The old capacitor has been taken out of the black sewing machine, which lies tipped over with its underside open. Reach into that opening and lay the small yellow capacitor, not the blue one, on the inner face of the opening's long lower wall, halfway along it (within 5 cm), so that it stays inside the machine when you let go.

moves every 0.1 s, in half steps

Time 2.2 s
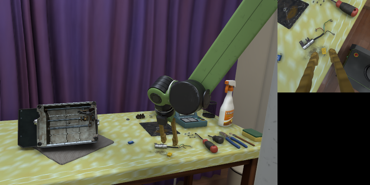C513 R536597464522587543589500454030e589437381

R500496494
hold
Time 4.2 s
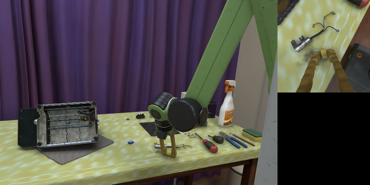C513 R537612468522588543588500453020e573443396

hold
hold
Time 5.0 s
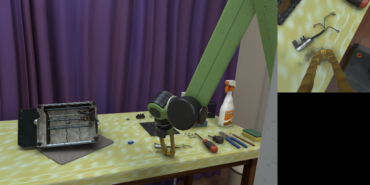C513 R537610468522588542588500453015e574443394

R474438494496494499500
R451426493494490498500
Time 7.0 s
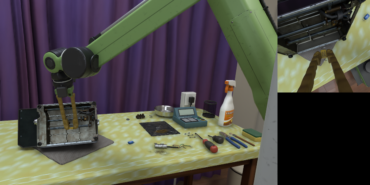C513 R439586460510598517599488509015e545454395

R485514506
hold
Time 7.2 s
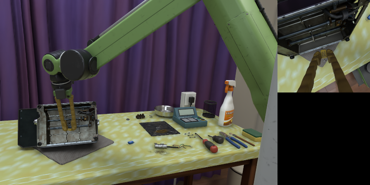C513 R437587461510598517599488509015e543456396

hold
hold
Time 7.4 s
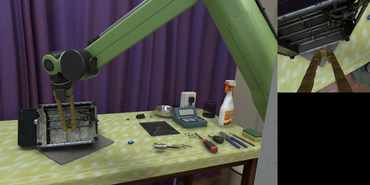C513 R437587461510598517599489510015e543456396

hold
R499510510
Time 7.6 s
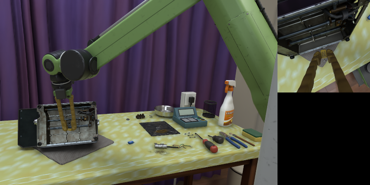C513 R437587461510598517599489510015e543456396

R499524520
R497536526500500497500
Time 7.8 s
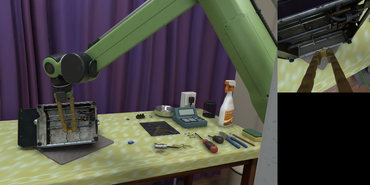C513 R437591464510598517599488510015e542457397

R498540527500502497500
R499540523
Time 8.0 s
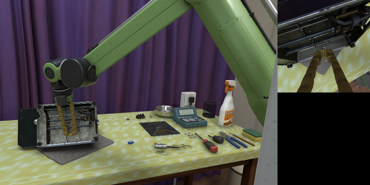C513 R437596467511598516599487509015e539460400

R501532514
R500524506500500500500
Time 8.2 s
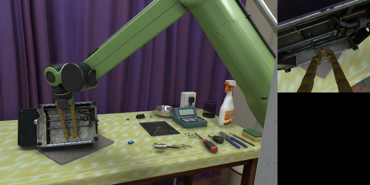C513 R437599469511598516599487509015e537462402

R502518504
R503512503
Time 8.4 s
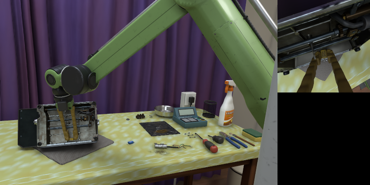C513 R437601469511598516599487509015e536463402

R502510501
R500506500
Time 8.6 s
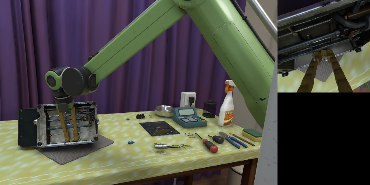C513 R437602469511598516599487509015e535463403

hold
hold
R501498498500500500511
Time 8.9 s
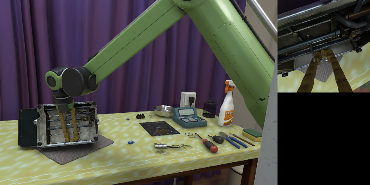C513 R437602469511598516599487509015e535463403

hold
hold
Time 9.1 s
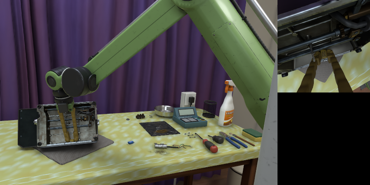C513 R437602469511598516599487509017e535463403

hold
hold
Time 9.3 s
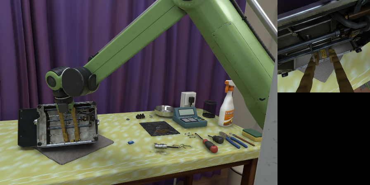C513 R437602469511598516599487509026e535463403

hold
hold
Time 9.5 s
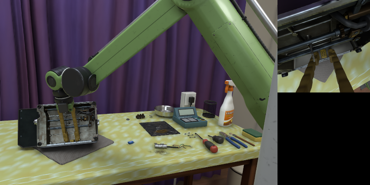C513 R437602469511598516599487509026e535463403

hold
hold
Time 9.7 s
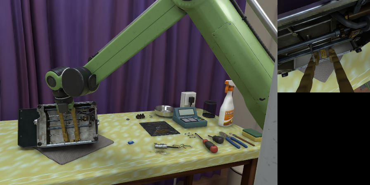C513 R437602469511598516599487509026e535463403

R500484494
R498466490
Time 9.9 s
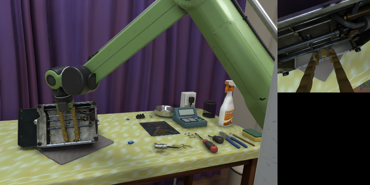C513 R437600469511598516599487509026e535463403

R498448480
R500436469
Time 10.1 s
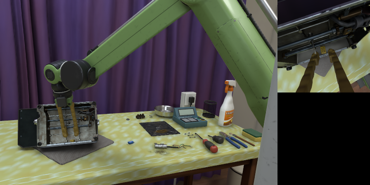C513 R437595467511598516599487509026e537461401

R503426456502498501500
R504426451
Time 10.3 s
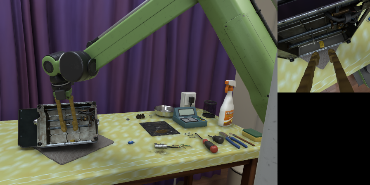C513 R437587462511598517599487509026e541457397

R504440459500498503500
R503460471
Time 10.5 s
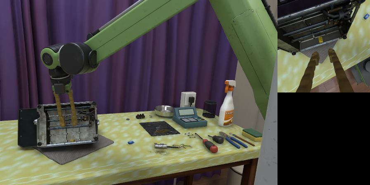C513 R437581458510598517599488510026e546454394

R503480484502500501500
hold
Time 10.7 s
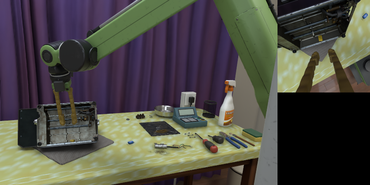C513 R438580457510598517599489510026e547453393

hold
hold
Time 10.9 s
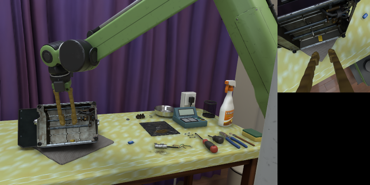C513 R438580457510598517599489510026e547453393

R500498497
hold
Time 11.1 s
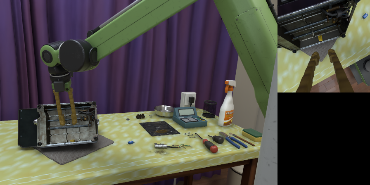C513 R438580457510598517599489510026e547453393

hold
hold
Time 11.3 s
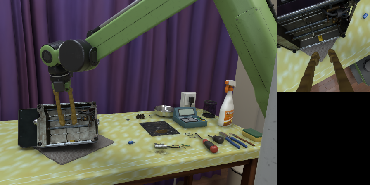C513 R438580457510598517599489510026e547453393

hold
hold
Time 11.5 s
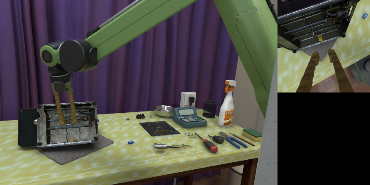C513 R438580457510598517599489510026e547453393

done
